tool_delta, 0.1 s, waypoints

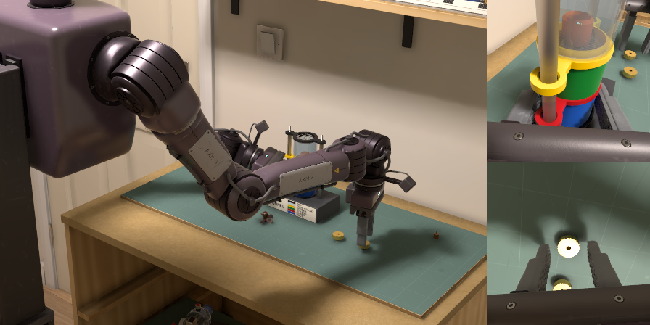R 269 868 1574, 0 100 0, -40 0 -92, 40. L 145 831 1768, 89 31 -33, -35 0 -94, 54. Base. Camera 910, 0 40 92, 100 0 0

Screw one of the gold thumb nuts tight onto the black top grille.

R500499516500501499500 L499500500500501500490 B500500500
